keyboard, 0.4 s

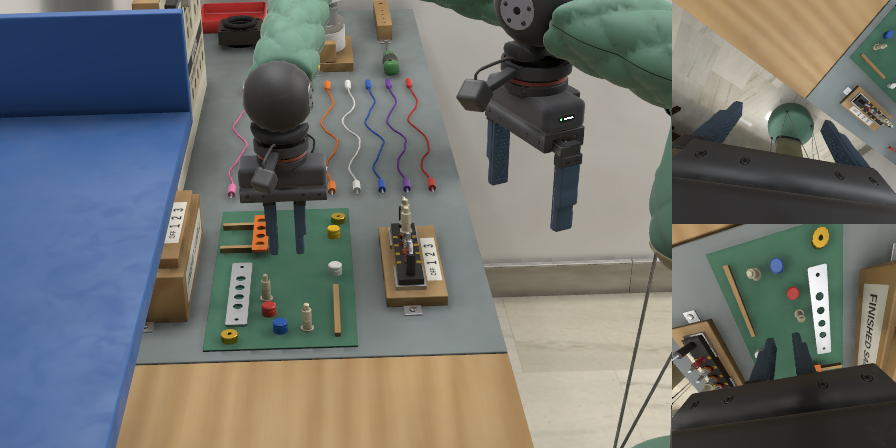R -82 713 1298, 1 100 0, -100 1 -2, 23. L 189 525 1051, 0 100 0, -41 0 91, 110. Camera 790, -1 47 88, 100 2 0

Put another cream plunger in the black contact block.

R> a25 f15 s12 L> s1
